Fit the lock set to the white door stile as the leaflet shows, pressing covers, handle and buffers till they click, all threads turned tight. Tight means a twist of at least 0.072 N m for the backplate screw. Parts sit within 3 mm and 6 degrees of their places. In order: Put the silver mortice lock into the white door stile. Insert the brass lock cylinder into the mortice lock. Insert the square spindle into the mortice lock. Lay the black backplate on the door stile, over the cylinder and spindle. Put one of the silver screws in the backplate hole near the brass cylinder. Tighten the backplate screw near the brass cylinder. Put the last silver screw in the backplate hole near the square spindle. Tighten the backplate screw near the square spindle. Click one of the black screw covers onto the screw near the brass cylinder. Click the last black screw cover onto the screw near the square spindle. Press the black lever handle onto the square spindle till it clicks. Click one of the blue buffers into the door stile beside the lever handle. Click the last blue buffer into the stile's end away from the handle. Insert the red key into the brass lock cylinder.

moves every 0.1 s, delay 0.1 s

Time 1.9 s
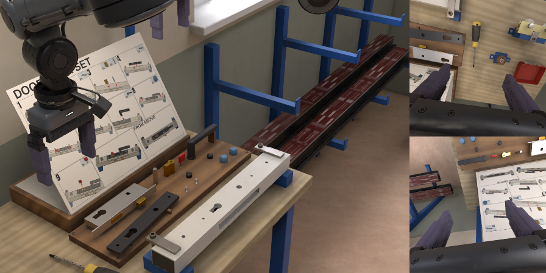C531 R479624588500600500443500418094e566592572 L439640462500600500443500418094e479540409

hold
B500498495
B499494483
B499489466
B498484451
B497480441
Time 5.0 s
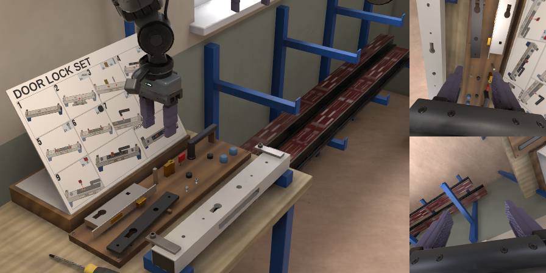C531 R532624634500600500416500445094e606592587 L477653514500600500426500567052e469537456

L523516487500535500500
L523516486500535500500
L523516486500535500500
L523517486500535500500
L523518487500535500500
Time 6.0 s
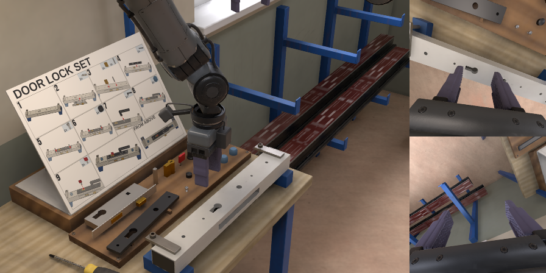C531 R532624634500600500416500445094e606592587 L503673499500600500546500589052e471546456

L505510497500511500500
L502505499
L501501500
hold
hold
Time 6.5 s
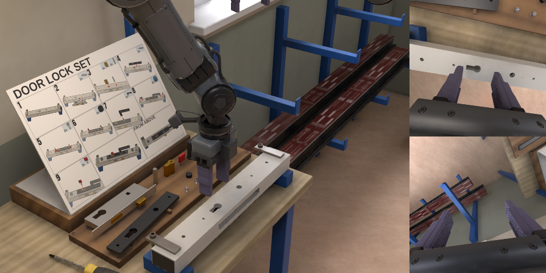C531 R532624634500600500416500445094e606592587 L505677497500600500558500581052e471549458

L494498503500500500486
L486498505
L472503510
L461509514
L455514517
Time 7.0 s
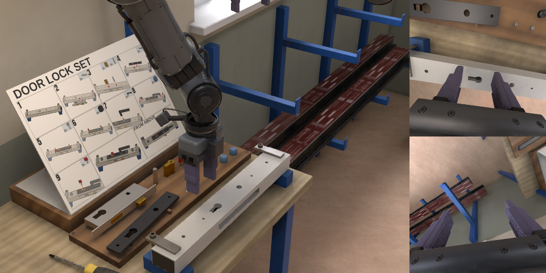C531 R532624634500600500416500445094e606592587 L496677501500600500558500581046e471548458

L453517517
L454519516
L457520515
L465519512
L474517509
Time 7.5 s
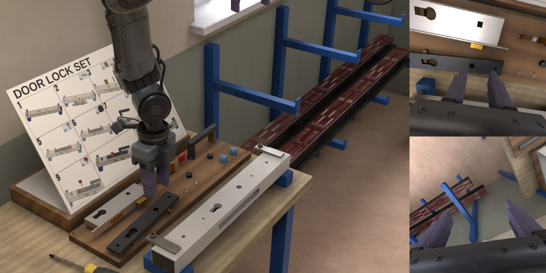C531 R532624634500600500416500445094e606592587 L471688510500600500558500581038e470555466

L485513505
L494510503
hold
L500502500
hold
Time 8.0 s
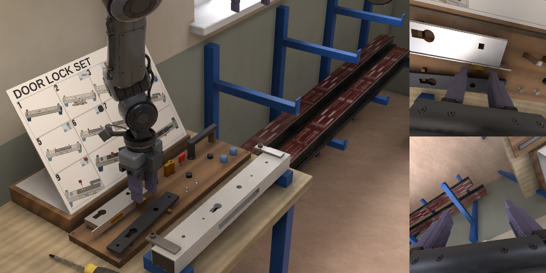C531 R532624634500600500416500445094e606592587 L466693512500600500558500581038e471560472

hold
L500504499500501500500e499500504
L500508498
L500511500
L501513500
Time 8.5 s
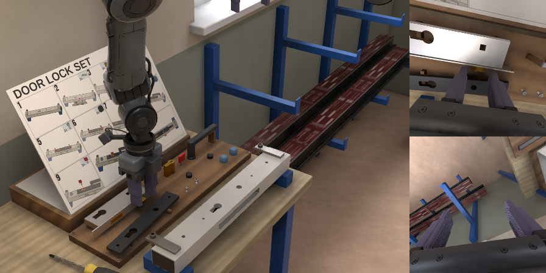C531 R532624634500600500416500445094e606592587 L465696511500600500559500581038e471561473

L500511500
L500507499
L500503500
hold
hold
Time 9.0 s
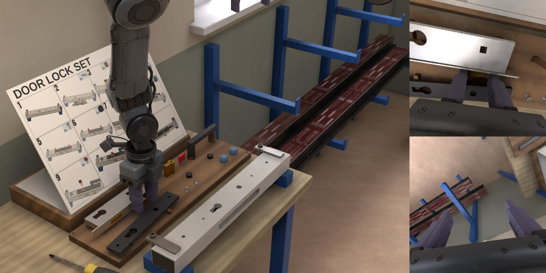C531 R532624634500600500416500445094e606592587 L466700511500600500559500581038e472564476

L500500500500500500462
hold
hold
hold
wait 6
L500493500
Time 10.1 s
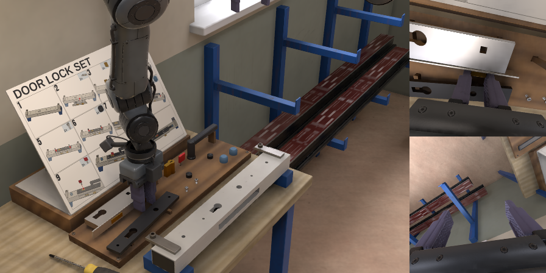C531 R532624634500600500416500445094e606592587 L466700511500600500559500581025e472564476

L500486500
L502481499
L510480498
L525480495
L538481493500500501500
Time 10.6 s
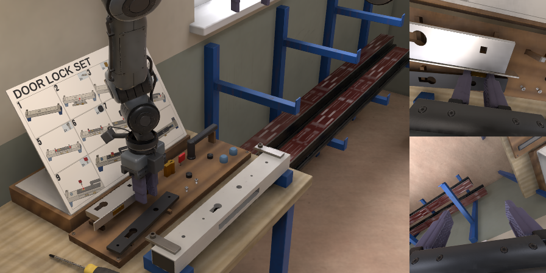C531 R532624634500600500416500445094e606592587 L468693511501600500559500581025e470559471

L546484492
L549487491
L550489491
L550491490
L551493491
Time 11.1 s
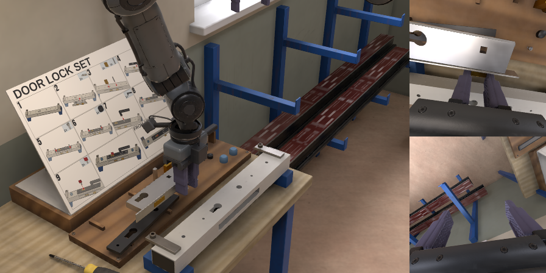C531 R532624634500600500416500445094e606592587 L493685506500600500559500581025e471555464

L551494491
L551496490
L551498490500500501500e507517504
L551502491e509521507
L548505492e512525507
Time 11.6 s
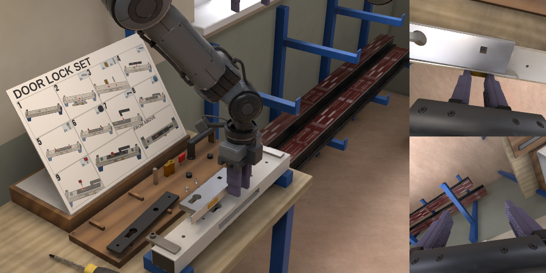C531 R532624634500600500416500445094e606592587 L522682501500600500559500581025e474561463

L540510492e513526507
L530515494
L517520497501501501500
L506522499
L501517499
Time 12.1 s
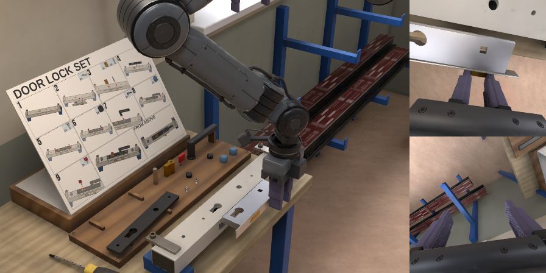C531 R532624634500600500416500445094e606592587 L541690498499600501560500580025e481574468

L500510500
hold
L499500500
L499499500
hold
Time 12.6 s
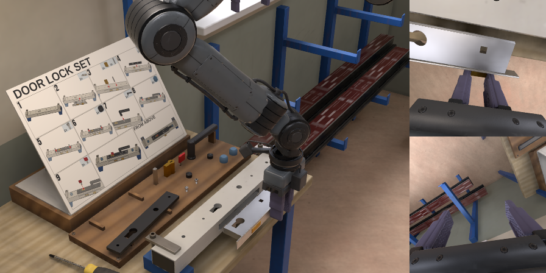C531 R532624634500600500416500445094e606592587 L542695497499600501560500580025e483578469

L499499501
L496499503499499500500
L493498505
L493498505
L495499504
L497499502
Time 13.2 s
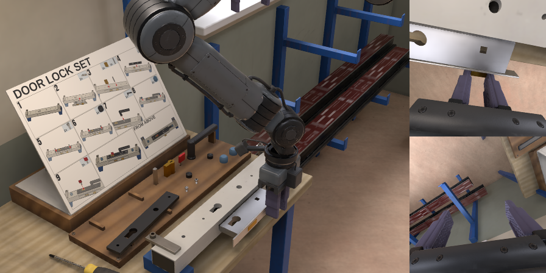C531 R532624634500600500416500445094e606592587 L539695499500600500559500581025e482577469

hold
hold
L496499503
L492499505
L488499508
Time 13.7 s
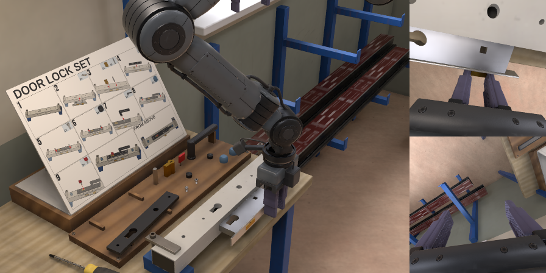C531 R532624634500600500416500445094e606592587 L538695500500600500559500581025e482576470

L486499509
L486499510
L487499509
L490499507
L494499504
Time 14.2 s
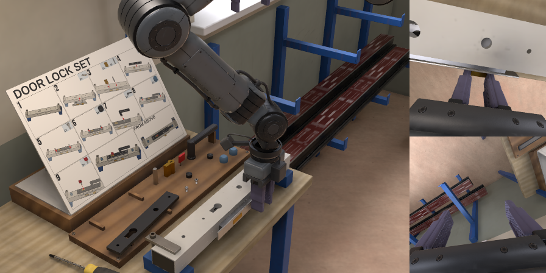C531 R532624634500600500416500445094e606592587 L531695505500600500559500581025e480575471

L497499502
hold
hold
hold
L499500500500500500512
hold
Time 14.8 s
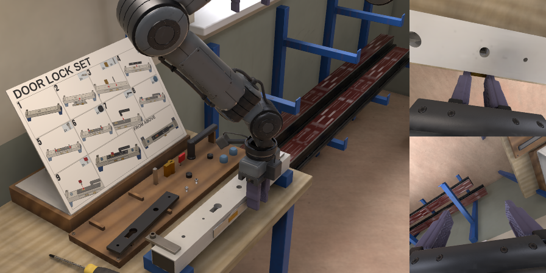C531 R532624634500600500416500445094e606592587 L530695506500600500559500581025e480574471

hold
hold
hold
hold
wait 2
L503496498
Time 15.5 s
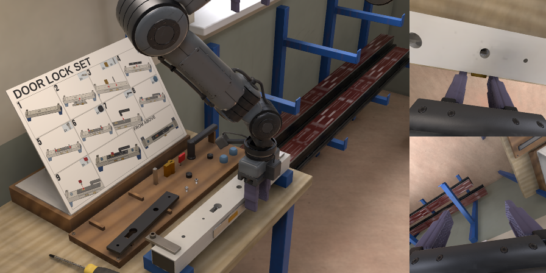C531 R532624634500600500416500445094e606592587 L529695506500600500559500581037e480574471

L505491497
L503484497
L500479500500501500486
L492480506500506500500
L484485512500513500500
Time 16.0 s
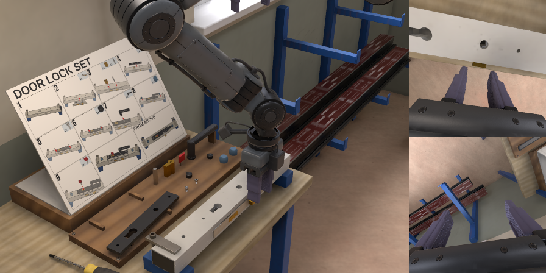C531 R532624634500600500416500445094e606592587 L530687506500600500561500580037e478571469

L472490520500521500500
L462493526499529500500
L457496529499533500500e488487519
L458499529500534500500
L459502529500535500500
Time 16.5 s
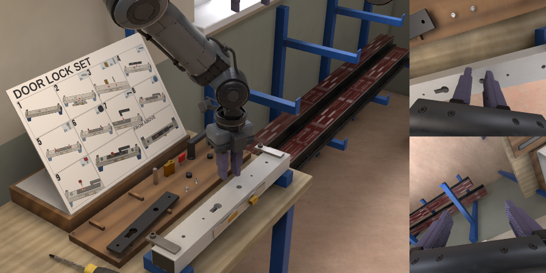C531 R532624634500600500416500445094e606592587 L512683519499600500591500541023e472564474

L459503528499535500500
L459504529499535500500
L459506529500535500500
L460508528500534500500
L462510526500530500500
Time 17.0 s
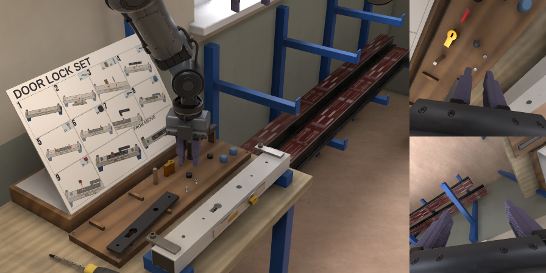C531 R532624634500600500416500445094e606592587 L489686534500600500597500474023e469561485

L469511522500524500500
L477512516500518500500
L487511509500511500500
L495508504500505500500
L499505500
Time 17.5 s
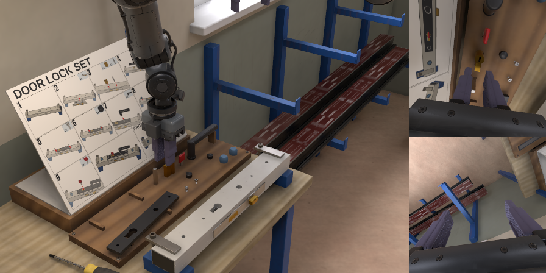C531 R532624634500600500416500445094e606592587 L476691544500600499582500442023e470563497

hold
hold
hold
L500504500
L500508501501501500500
L500511501
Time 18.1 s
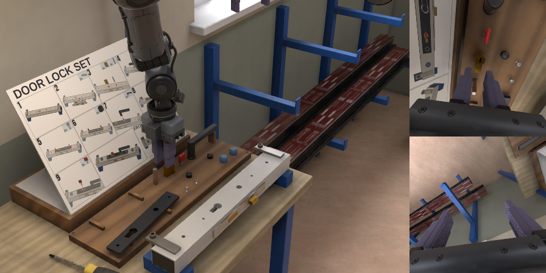C531 R532624634500600500416500445094e606592587 L475693544500600499581500442023e471564498

L499512500
L500510500
L500506500
L500503500
hold
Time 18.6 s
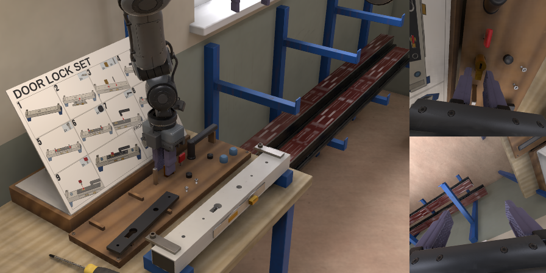C531 R532624634500600500416500445094e606592587 L475698544500600500581500441023e473568500

hold
L500499500500500500477
hold
hold
hold
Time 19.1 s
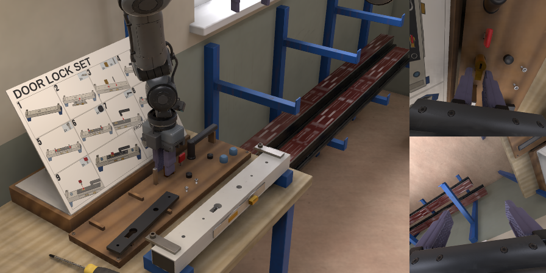C531 R532624634500600500416500445094e606592587 L475698544500600500581500441013e473568500

hold
hold
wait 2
L500493500
L500486500
L499482500
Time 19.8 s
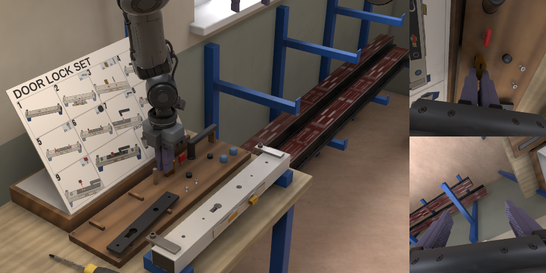C531 R532624634500600500416500445094e606592587 L476696544500600500581500441009e473567499

L502481496
L508480485
L514480473
L519482463e492481470
L522484458
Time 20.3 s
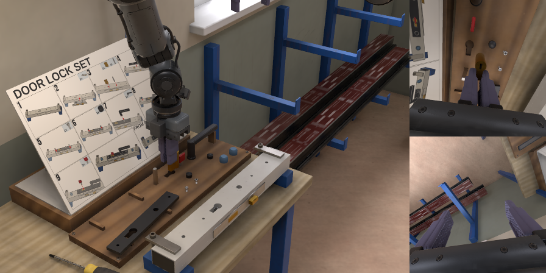C531 R532624634500600500416500445094e606592587 L480686535500600500581500441009e468559490

L523485456
L524487454
L524488455
L524489456500500500500
L523492457
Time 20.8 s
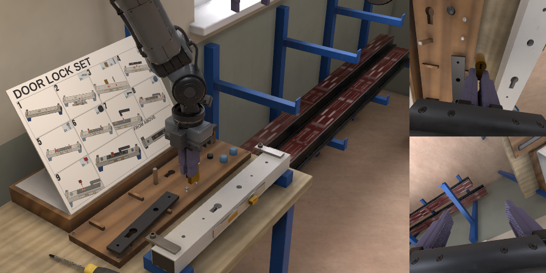C531 R532624634500600500416500445094e606592587 L493678510500600500581500441009e467550471

L521495459
L518498466
L514502474
L508505485
L503506493
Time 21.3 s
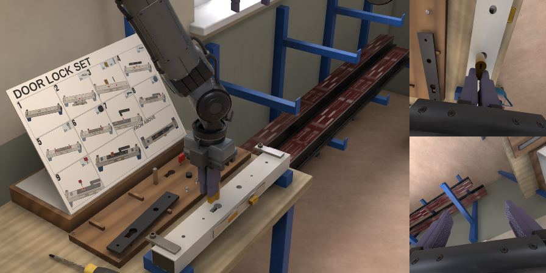C531 R532624634500600500416500445094e606592587 L503677492500600500581500441009e470545458

L501504498
hold
hold
L500504500
L500508501
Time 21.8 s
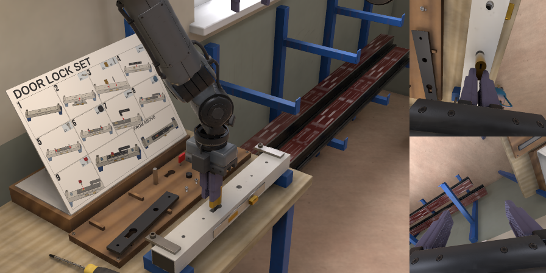C531 R532624634500600500416500445094e606592587 L503679491500600500581500441009e470546458

L500508501
L500506500
hold
hold
hold
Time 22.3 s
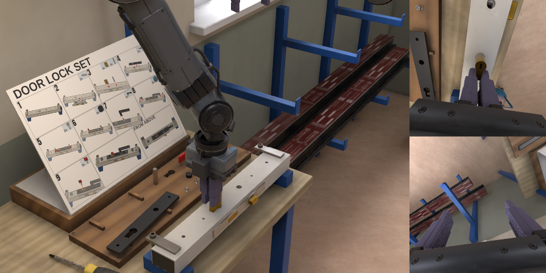C531 R532624634500600500416500445094e606592587 L504682491500600500581500441009e470549460

L499504500
L499508500
L500510500
L500510500
L500508500
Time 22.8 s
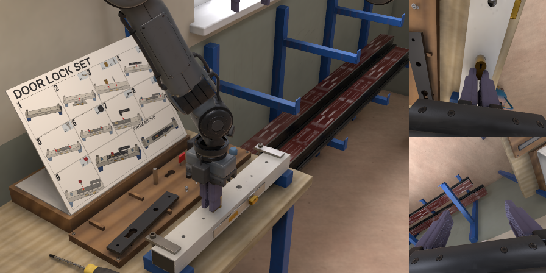C531 R532624634500600500416500445094e606592587 L503686491500600500581500441009e470551462

L500506500
hold
L500501500
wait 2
L500501500500499500515
hold
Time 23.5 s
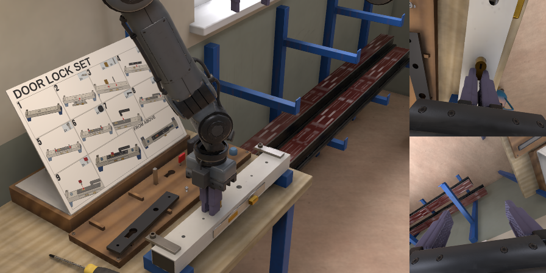C531 R532624634500600500416500445094e606592587 L503688491500600500581500441009e471553463

L500501500500500500500
hold
hold
hold
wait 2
L500493500
